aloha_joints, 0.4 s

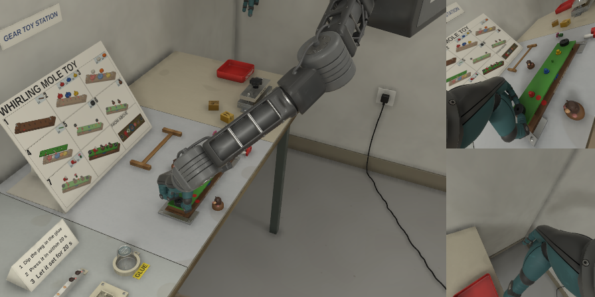R joints 82 17 -91 92 -125 88 -57, 560 25 200, -1 32 -95, 74 -64 -22, 72, tips 15 -12 123, 16 105 124, 6 44 75, -10 40 66. L joints 117 116 -146 51 -35 56 80, 152 793 23, 0 1 -100, -98 22 0, 11, tips 18 -29 106, 18 -65 107, 6 -44 68, -10 -41 60. Torso joints 384. Base. Camera -514 1403 862, 52 -61 -59, -75 -66 1
[2.042, 2.030, -2.540, 0.898, -0.612, 0.981, 1.404, 0.11, 0.018, -0.029, 0.106, 0.018, -0.065, 0.107, 0.006, -0.044, 0.068, -0.010, -0.041, 0.060, 1.426, 0.291, -1.593, 1.597, -2.181, 1.531, -0.988, 0.75, 0.015, -0.012, 0.123, 0.016, 0.105, 0.124, 0.006, 0.044, 0.075, -0.010, 0.040, 0.066, 0.384, 0.000, 0.000, 0.000]

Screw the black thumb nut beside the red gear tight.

[1.806, 2.135, -2.391, 1.205, -0.656, 0.542, 1.864, 0.14, 0.017, -0.026, 0.106, 0.017, -0.068, 0.107, 0.007, -0.044, 0.069, -0.010, -0.041, 0.060, 1.425, 0.289, -1.594, 1.593, -2.183, 1.528, -0.988, 0.75, 0.015, -0.012, 0.123, 0.016, 0.106, 0.124, 0.006, 0.044, 0.075, -0.010, 0.040, 0.066, 0.385, 0.000, 0.000, 0.000]
